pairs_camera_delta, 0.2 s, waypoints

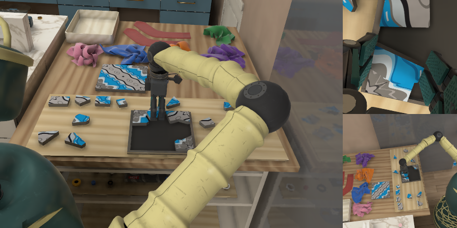R -54 -15 1232, -7 80 60, 5 61 -79, 70. Base. Camera 1615, 6 -79 -60

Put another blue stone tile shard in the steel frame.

position x=+0 y=+5 z=+4 rotation rx=+0.0 ry=+0.4 rz=+0.3 grip=-9 | base forward=+0 left=+0 turn_left=+0.0
